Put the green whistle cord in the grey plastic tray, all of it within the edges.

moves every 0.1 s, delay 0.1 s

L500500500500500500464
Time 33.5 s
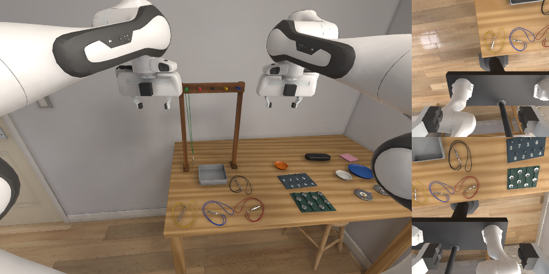C529 R572556411500600500600500496080e589538300 L455551395500600500600500496080e416536290

L501501501501500500500
L503501503503499500500
L506502507507498500500
L508504510512497500500
L511507513515497500500
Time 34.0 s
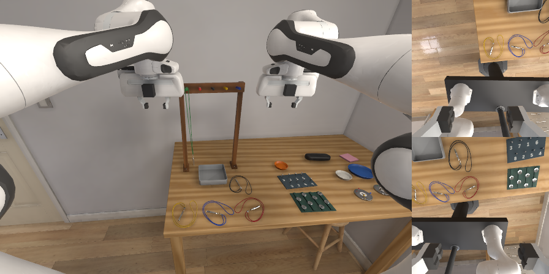C529 R572556411500600500600500496080e589538300 L458552398500599510600500499044e416536287

L513507515517497500500
L514507517519496500500
L513507517519496500500
L513507516519496501500
L514507517519496501500
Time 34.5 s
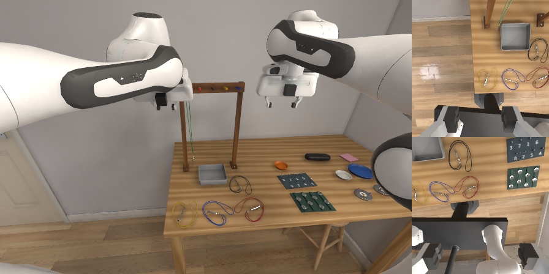C529 R572556411500600500600500496080e589538300 L465556407497591541600501507044e416536280

L514506516519496501500
L513506517519496502500
L513507517519496502500
L514507517519496502500
L514507516519496503500
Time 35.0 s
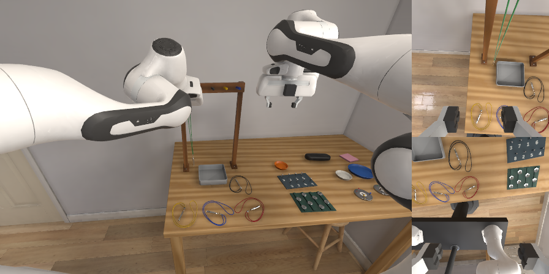C529 R572556411500600500600500496080e589538300 L472559416489571569599500515044e419537278

L514507516519496503500
L514508516519496503500
L514507516518497504500
L514507516518497505500
L513507516518496505500
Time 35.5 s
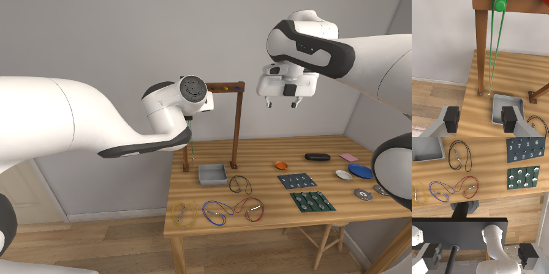C529 R572556411500600500600500496080e589538300 L480563425479543588597500523044e426537283

L512507515517496504500
L512505514516497504500
L509504510513498504500
L507502507509499503500
L504501503
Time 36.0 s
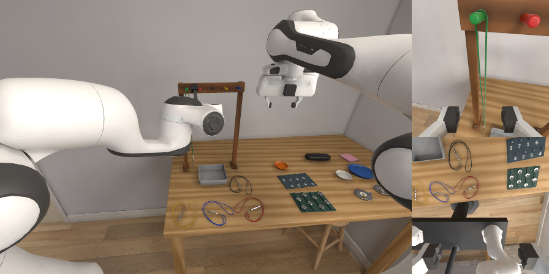C529 R572556411500600500600500496080e589538300 L486565431471517594596500529044e427537293

L501501501502500501500
L500500500501500500500
hold
hold
L499500504
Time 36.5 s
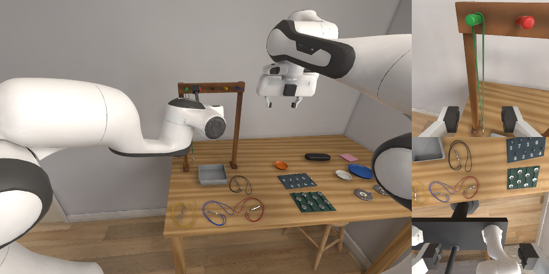C529 R572556411500600500600500496080e589538300 L486566432471516594596500529044e427537294

L497501510501500501500
L493503521502500501500
L490504531503500501500
L488505536503500501500
L488505535503500501500
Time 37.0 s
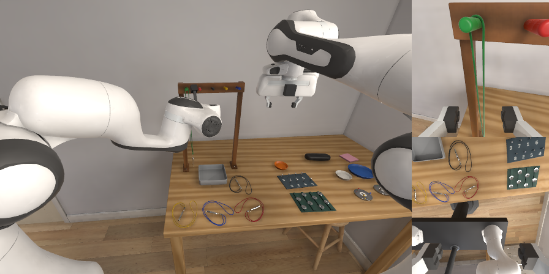C529 R572556411500600500600500496080e589538300 L482567444470512595595500530044e424539307

L490503530503500501500
L492502525502500500500
L494500519
L496499514
L497500508
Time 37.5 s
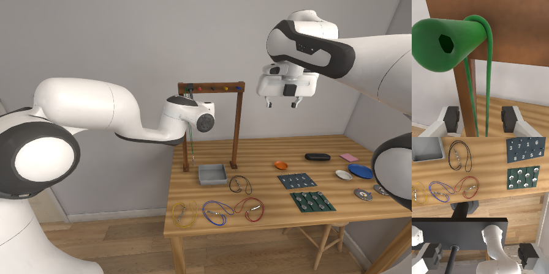C529 R572556411500600500600500496080e589538300 L478568457470509595595500530044e420542319

L499501503
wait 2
L500500500500500500460
L500500500500500500460
L500500500500500500460
L500500500500500500464
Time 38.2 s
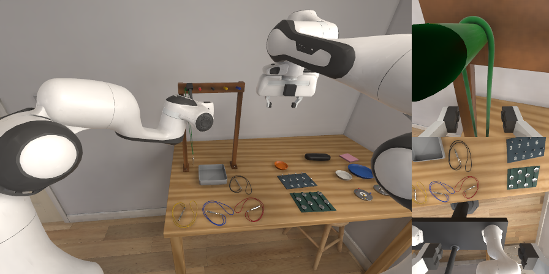C529 R572556411500600500600500496080e589538300 L477568458470509595595500530026e420542320

hold
hold
hold
hold
hold
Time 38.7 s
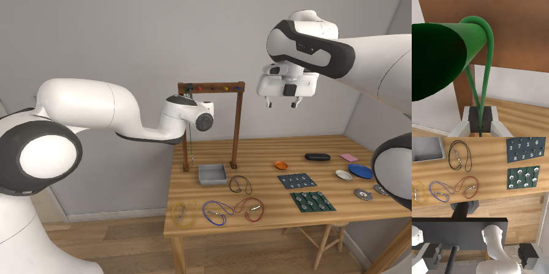C529 R572556411500600500600500496080e589538300 L477568458470509595595500530002e420542320

L500499499
L500498498
L500496496
L501495493
L501494489
